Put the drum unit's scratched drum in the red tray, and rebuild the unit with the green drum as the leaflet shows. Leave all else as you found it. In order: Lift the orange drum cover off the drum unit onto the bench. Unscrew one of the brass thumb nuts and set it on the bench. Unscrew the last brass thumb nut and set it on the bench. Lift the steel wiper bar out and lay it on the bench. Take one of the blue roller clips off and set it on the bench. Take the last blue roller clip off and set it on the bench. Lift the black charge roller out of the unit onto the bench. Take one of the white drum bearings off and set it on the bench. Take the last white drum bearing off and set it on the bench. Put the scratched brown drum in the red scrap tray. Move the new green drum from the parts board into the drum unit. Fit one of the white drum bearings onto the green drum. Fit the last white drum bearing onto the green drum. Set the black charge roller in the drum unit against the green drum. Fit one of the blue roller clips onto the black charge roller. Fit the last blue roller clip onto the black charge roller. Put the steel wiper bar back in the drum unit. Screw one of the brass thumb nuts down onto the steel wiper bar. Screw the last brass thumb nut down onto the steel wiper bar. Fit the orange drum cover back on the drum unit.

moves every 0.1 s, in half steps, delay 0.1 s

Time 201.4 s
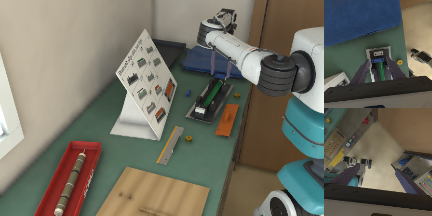C533 R697619546500600500596500527128e758571506 L568679588500600500591500459060e542603518

L440488474500438500500e454484472
L431494471500422500500
L434498473500416498500
L436500475500414498500
L438502474498414500500
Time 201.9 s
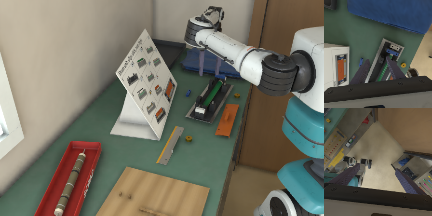C533 R697619546500600500596500527128e758571506 L554675583500600500600500509060e530600510

L438504474498414500500e470494474
L438514474500414500500e470496474
L440526476500416500500
L457548482500430500500
L476558489500448500500
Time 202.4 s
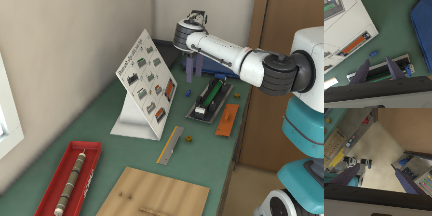C533 R698619546500600500596500527128e758571506 L535678576500600500555500583060e521600503

L489548495500472500500
L498528498
L500512500500500500500
L500504500
hold
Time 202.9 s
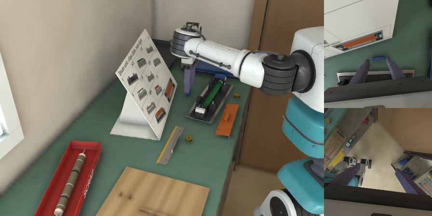C533 R697619546500600500596500527128e758571506 L532689574500600500533500594060e520605502

hold
L500508500
L500518502
L500526502
L500528500
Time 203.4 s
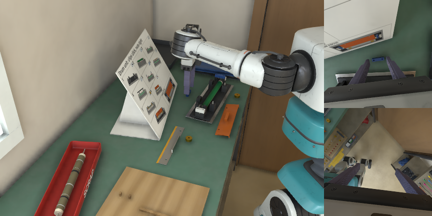C533 R697619546500600500596500527128e758571506 L532691574500600500533500594060e520606502

L500522500
L500514500
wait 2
L500500500500500500460
L500500500500500500460
L500500500500500500460
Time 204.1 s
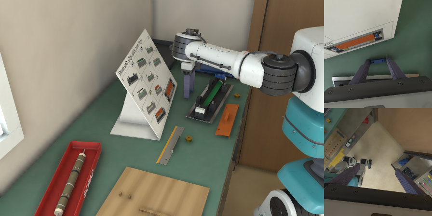C533 R697619546500600500596500527128e758571506 L532696574500600500534500594060e521609503

hold
L500500500500500500460
L500500500500500500490
L500500500500500500490
L500500500500500500490
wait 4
L500488500
Re500500500 L500472500500502500500e495480497
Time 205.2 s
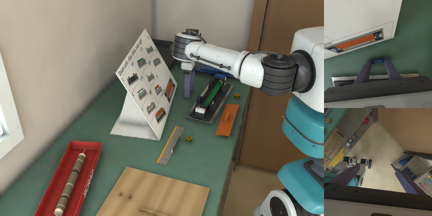C533 R697619546500600500596500527128e758571506 L532695574500600500534500594045e521609503

L500446498500510500500e491470495
L501428494500520500500e490460489
L505424477500542500500
L510432456498564500500
L511456438498578500500
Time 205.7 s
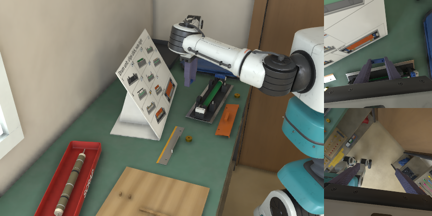C533 R698619546500600500596500527128e758571506 L533679571500600501555500583045e518600499

L514480429498582500500
L516494425498582498500
L516498425498582498500e470494446
L516500425498584500500
L515502423498582500500
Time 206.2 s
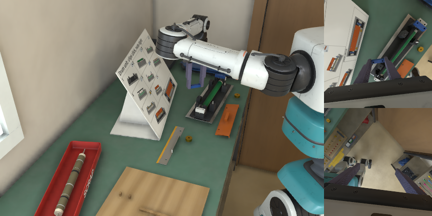C533 R697619546500600500596500527128e758571506 L536674552500600501598500521045e508597484

L517504419498578500500
L517506419498572498500
L513512438498552498500
L508516458498530498500
L505518479498514500500
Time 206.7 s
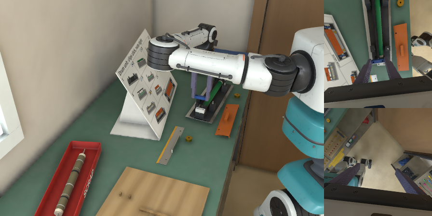C533 R697619546500600500596500527128e758571506 L540676532500600500592500460045e502599469

L501516494
L500510500
hold
hold
hold
L500502500502500500500
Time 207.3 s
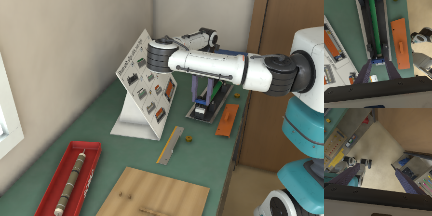C533 R697619546500600500596500527128e758571506 L540679531500600500590500457045e501601468

hold
L500506500
L500510500e503496506
L500512500
L500508500
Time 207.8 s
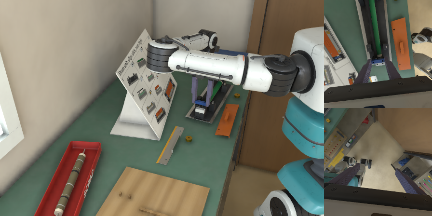C533 R697619546500600500596500527128e758571506 L540680531500600500590500457045e501600467

L500504500
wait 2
L500508500
L500516500
L500520500
L500524500
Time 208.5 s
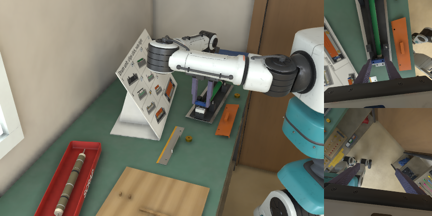C533 R698619546500600500596500527128e758571506 L541682531500600501590501457045e501600468

L500524500
hold
L500518500
L500510500
L500502500
L500496500
hold
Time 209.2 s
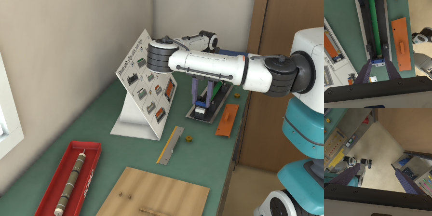C533 R698619546500600500596500527128e758571506 L541682531500600500590500457045e501601468

hold
L500496500500502500515
hold
L500498500
hold
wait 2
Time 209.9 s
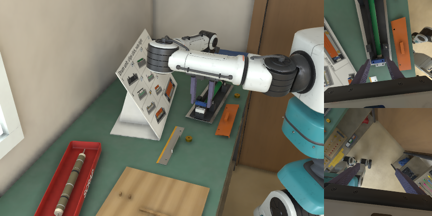C533 R697619546500600500596500527128e758571506 L541681531500600500590500457060e501601468

L500500500
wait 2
L500490500
L497478496
L489474479500498500500
L478478459500498500462
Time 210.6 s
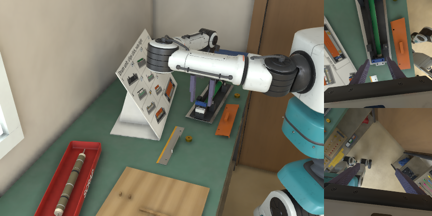C533 R697619546500600500596500527128e758571506 L540679530500600500590500456060e501600467

L462486435500496500500
L454492418500494500500
L451498410498494500500
L451500408498494500500
L449502408498494500500
